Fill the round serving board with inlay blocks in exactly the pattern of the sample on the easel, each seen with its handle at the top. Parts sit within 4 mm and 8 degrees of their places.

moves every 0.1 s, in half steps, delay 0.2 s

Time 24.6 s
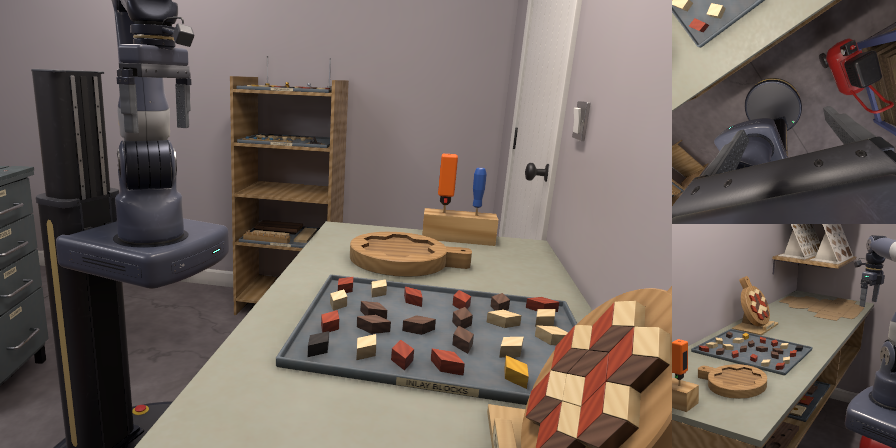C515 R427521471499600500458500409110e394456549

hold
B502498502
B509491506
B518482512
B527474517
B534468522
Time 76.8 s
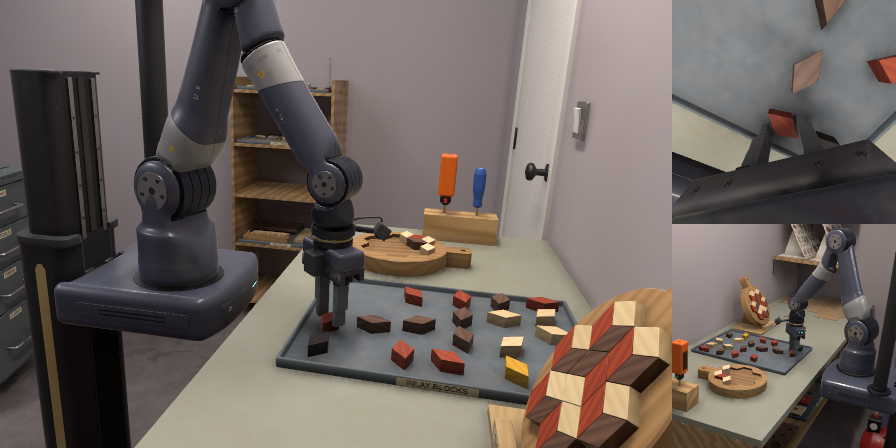C515 R502594449500600501557500418029e463462467

hold
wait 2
R500486500
R500470500
R504452505499504498500
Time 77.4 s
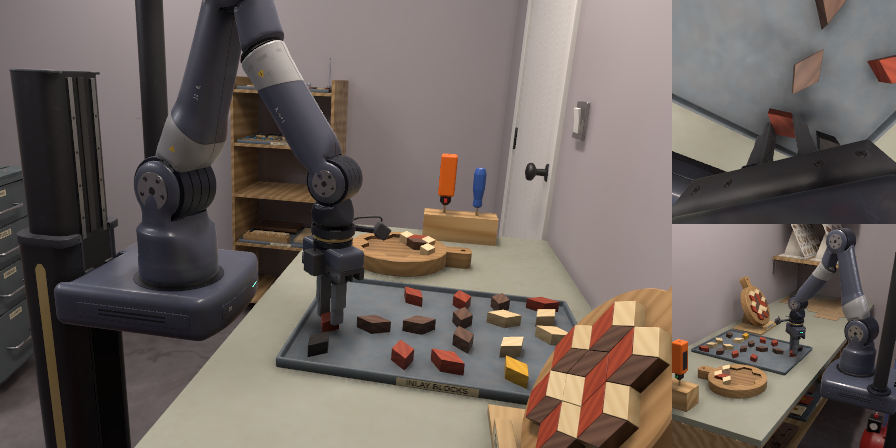C515 R502594449500600501557501418027e463462467

R508444514500510500500
R520446542500516500500
R536458570500520500500
R548472587501522502500
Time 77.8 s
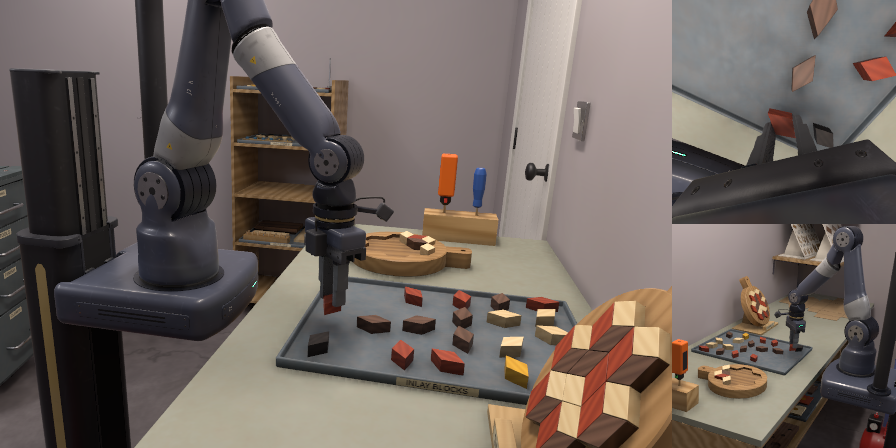C515 R503585450500600500554500416027e455459472

R551486591503522500500
R553496595502522499500
R552500596502522499500
R553502597503522500500
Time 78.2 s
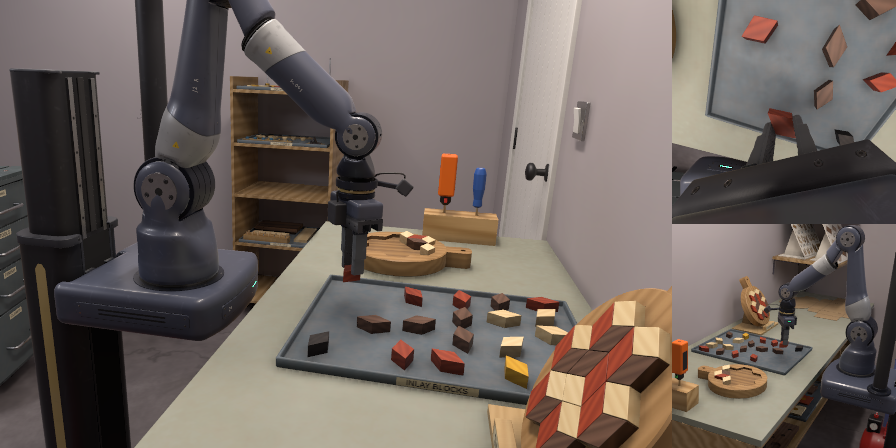C515 R513578468500600499540500408027e455458478

R553500597503522500500
R552500596502522499500
R552500596502522499500
R552500593502520499500
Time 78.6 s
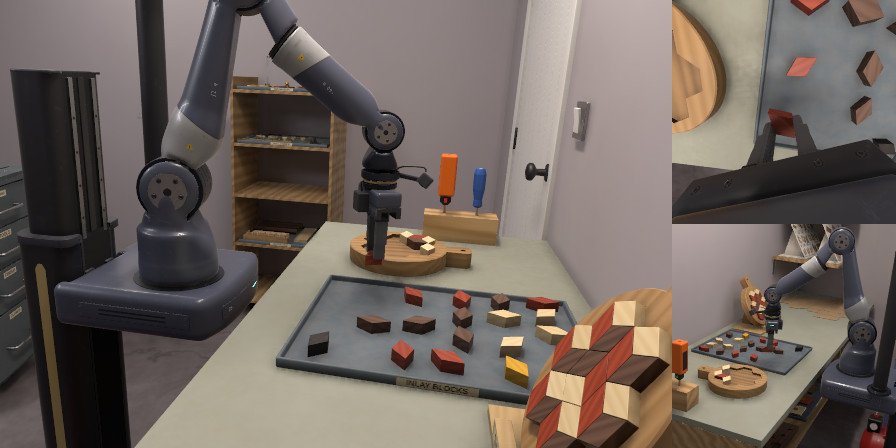C515 R525578488500600499524500403027e463461485

R553500595503520500500
R552502596503522500500
R551502594502522499500
R544502582500520500500
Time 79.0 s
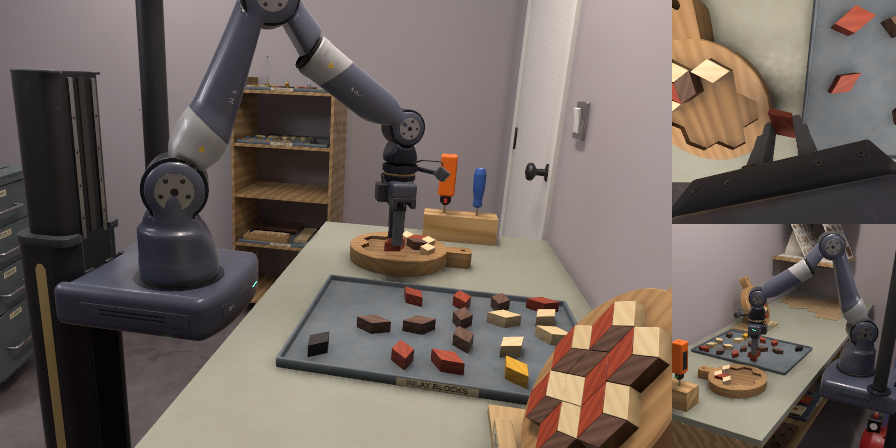C515 R538578512500600500506500400027e475468496

R539504571500520500500
R530506555502520499500
R521506539502516499500
R513506525502510499500
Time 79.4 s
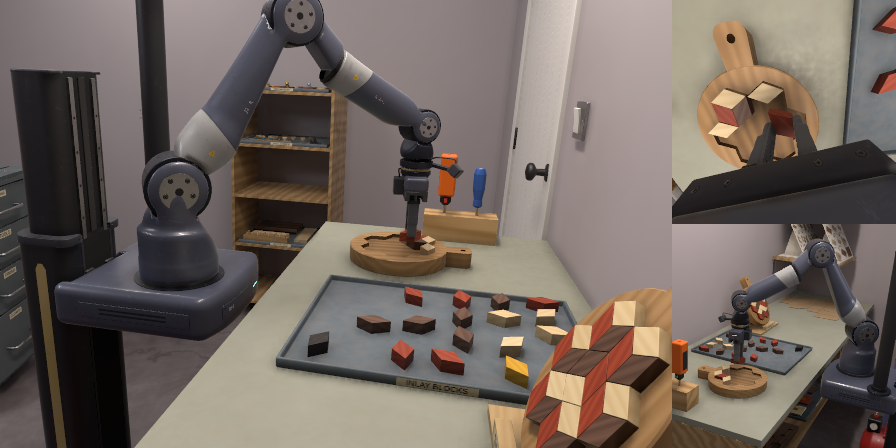C515 R547579528499600499492499400027e481473502

R507504513502506499500
R501502502
R499500498
hold
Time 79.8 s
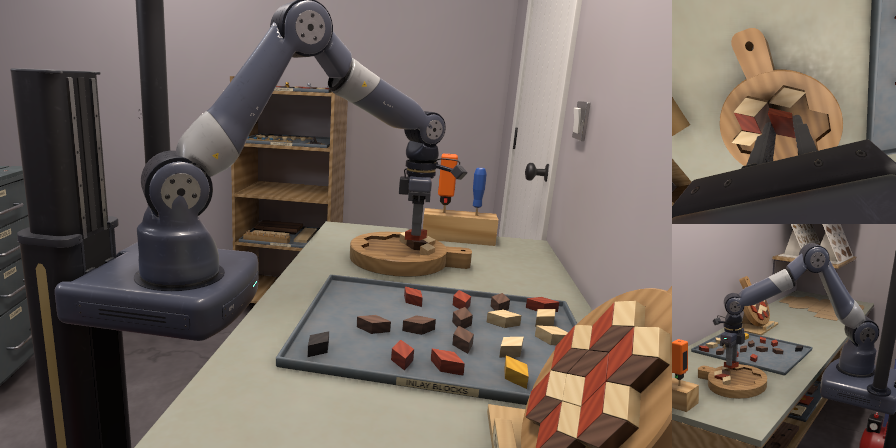C515 R551580534500600500483500401027e484476506

hold
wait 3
R496498495
hold
hold
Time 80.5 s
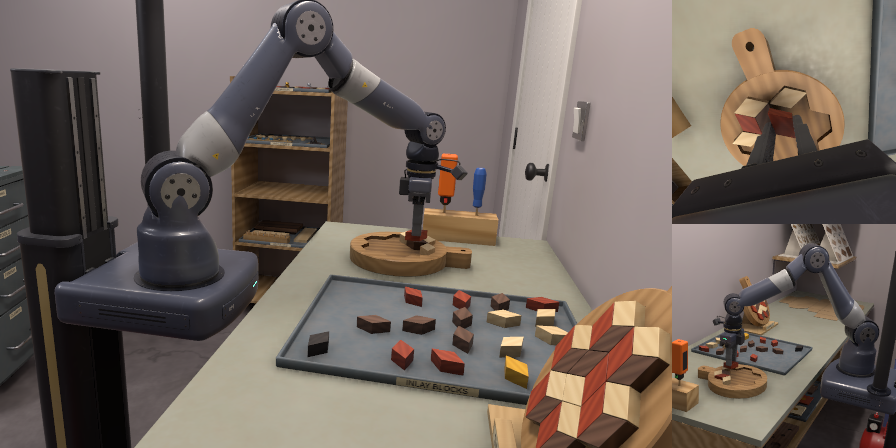C515 R551581534500600500483500402027e484476506

hold
R499502498
R499508498
R499514498
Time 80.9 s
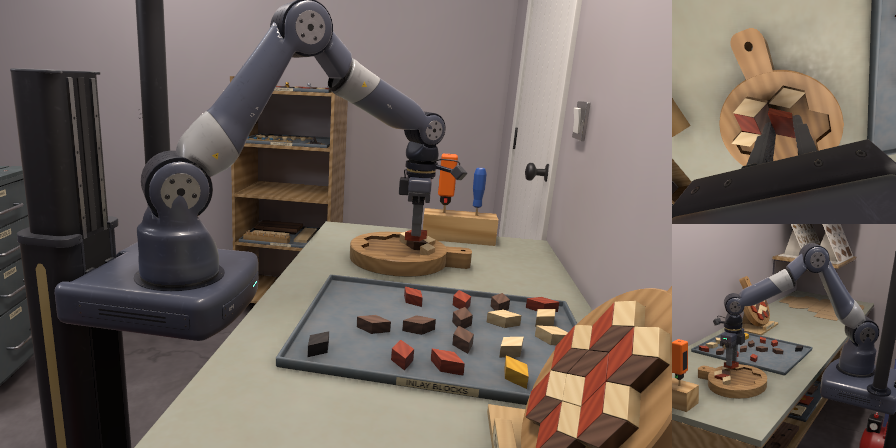C515 R550581534500600500483500402027e484476506

R499516498
R502512499
R504510499
R504510499
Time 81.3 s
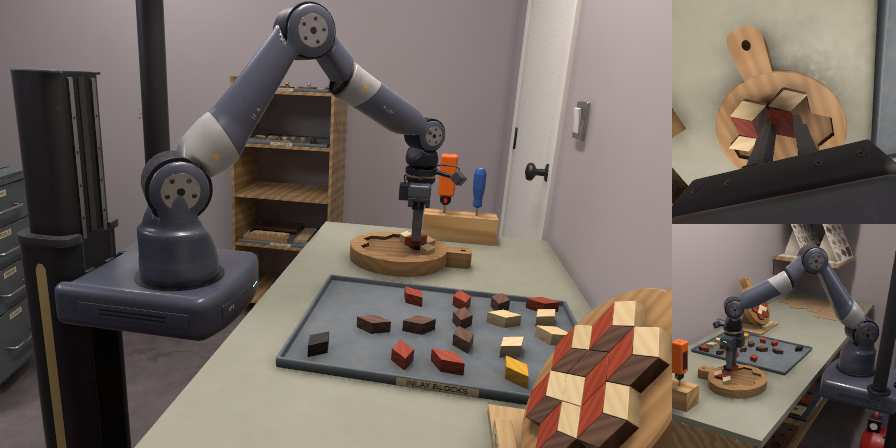C515 R551584534500600500483500402027e486478506

R502512499500500500510
R499508498500500500504
hold
hold
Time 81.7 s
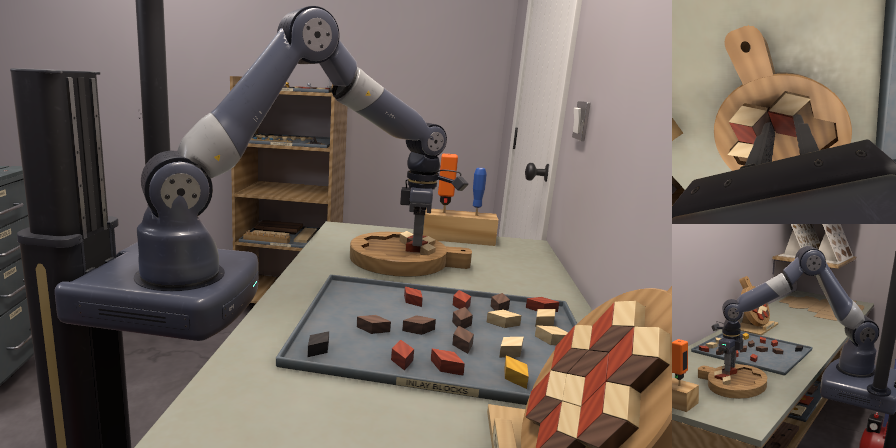C515 R552587534500600500483500402035e487479507

hold
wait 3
R498484497
R497472490500502500512
R493472466500506500500
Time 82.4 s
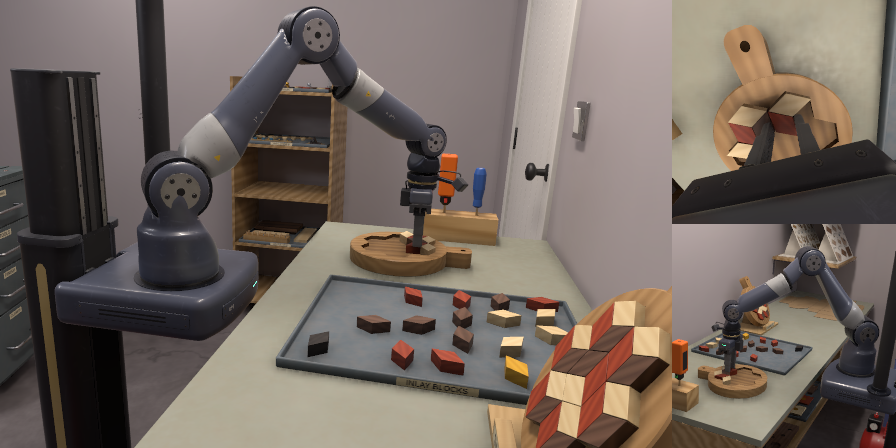C515 R551587534500600500483500402031e487479507

R487482441500510500500
R484488416500514500500
R482494402500516500500
R480496394500518500500
